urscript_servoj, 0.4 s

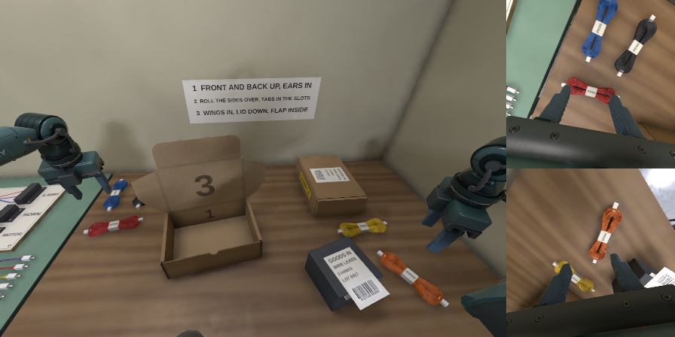R joints 60 106 -70 120 -89 75 -36, 295 -477 137, 6 0 -100, -77 63 -5, 61. L joints 89 33 -94 55 -92 76 -153, 643 293 133, 18 1 -98, 8 -100 0, 60. Torso joints 392. Base. Camera 114 -22 535, 77 -20 -60, -25 -97 0
servoj([1.0463, 1.8519, -1.2295, 2.0899, -1.5491, 1.3054, -0.6237]) # right
rq_move(115) # right
servoj([1.5516, 0.5792, -1.6469, 0.9559, -1.6107, 1.3282, -2.6742]) # left
rq_move(115) # left
set_torso([0.392])
set_base([0.000, 0.000, 0.0000])

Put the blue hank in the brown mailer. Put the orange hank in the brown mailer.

servoj([1.0085, 1.9002, -1.2591, 1.9187, -1.4771, 1.3105, -0.4970]) # right
servoj([1.5505, 0.5821, -1.6486, 0.9645, -1.6156, 1.3236, -2.6672]) # left
set_base([0.000, 0.000, -0.0001])
